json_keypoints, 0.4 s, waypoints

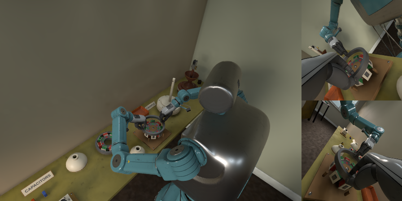R 401 -113 866, 7 19 -98, 35 91 21, 0, tips 15 38 124, 16 58 125, 6 44 63. L 458 35 865, -7 -19 -98, 35 92 -20, 0, tips 16 -38 124, 16 -58 125, 7 -45 63. Base. Camera -26 573 1733, 47 -59 -65, -73 -68 8
{"right": {"points": [392.2, -135.7, 983.5, 397.4, -121.7, 864.0, 404.5, -103.4, 868.1], "thumb": [14.9, 38.1, 123.8], "index": [15.9, 57.9, 125.0], "middle": [6.3, 44.1, 63.3]}, "left": {"points": [466.0, 58.1, 982.8, 461.1, 44.1, 863.3, 454.2, 25.8, 867.4], "thumb": [15.6, -37.7, 123.7], "index": [16.0, -57.6, 125.1], "middle": [6.6, -44.9, 63.1]}, "base": [0.0, 0.0, 0.000]}

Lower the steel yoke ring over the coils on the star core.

{"right": {"points": [386.8, -141.1, 981.7, 392.2, -126.9, 862.3, 399.5, -108.8, 866.4], "thumb": [18.1, 63.3, 112.2], "index": [21.0, 32.2, 112.9], "middle": [6.3, 44.0, 63.2]}, "left": {"points": [463.7, 51.5, 980.8, 458.7, 37.7, 861.3, 451.5, 19.4, 865.4], "thumb": [18.3, -62.2, 112.2], "index": [20.6, -32.8, 113.3], "middle": [6.6, -45.0, 63.1]}, "base": [0.0, 0.2, 0.000]}
